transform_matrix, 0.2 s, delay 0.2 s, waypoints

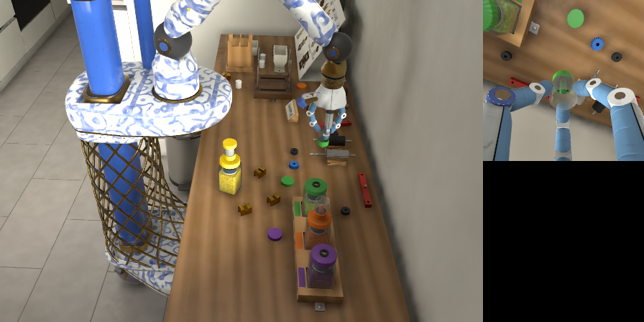R 512 -181 189, 0 0 -100, 3 100 0, 27, tips 0 -23 146, 19 11 146, -17 9 146. Base. Camera 339 -1257 943, -4 77 -63, 100 7 1
matrix: -1.000 0.026 0.005 0.512 0.026 1.000 0.004 -0.181 -0.005 0.005 -1.000 0.189; gripper: 0.027; thumb: 0.000 -0.023 0.146; index: 0.019 0.011 0.146; middle: -0.017 0.009 0.146
base: 0.000 0.000 0.000

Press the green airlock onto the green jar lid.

matrix: -1.000 -0.004 -0.002 0.498 -0.004 1.000 0.001 -0.282 0.002 0.001 -1.000 0.199; gripper: 0.012; thumb: 0.000 -0.011 0.141; index: 0.003 0.001 0.138; middle: -0.002 0.001 0.138
